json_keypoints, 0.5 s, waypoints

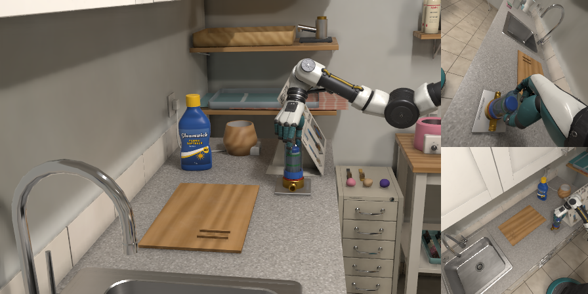R 582 -342 138, 0 0 -100, 46 89 0, 35, tips 15 12 125, 15 79 126, 6 44 74, -10 40 65, -21 39 59. Base. Camera 740 1132 603, 4 -95 -30, -100 -3 -4
{"arm": {"points": [581.8, -341.0, 258.3, 569.2, -365.8, 138.5, 594.1, -317.3, 138.2], "thumb": [14.7, 12.0, 124.6], "index": [15.1, 79.5, 125.6], "middle": [6.4, 43.7, 74.0], "ring": [-9.5, 40.5, 65.3], "little": [-21.4, 39.5, 58.9]}, "base": [0.0, 0.0, 0.000]}

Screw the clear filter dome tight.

{"arm": {"points": [581.2, -340.5, 257.7, 562.2, -342.3, 137.8, 599.5, -340.2, 137.7], "thumb": [17.0, 33.6, 121.3], "index": [17.4, 57.0, 121.3], "middle": [6.5, 43.8, 68.7], "ring": [-10.5, 40.5, 60.0], "little": [-20.9, 39.5, 54.2]}}
